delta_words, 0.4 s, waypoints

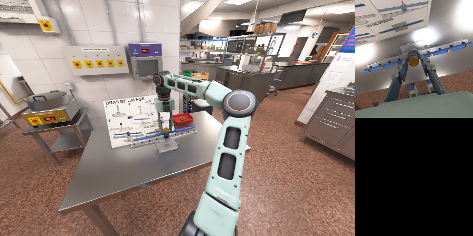R -67 405 565, 1 100 -1, 94 0 34, 42. Base. Camera 552, 0 51 86, 100 0 0

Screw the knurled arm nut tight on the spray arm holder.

R right 0 tipaway 0 close 40 B500500500
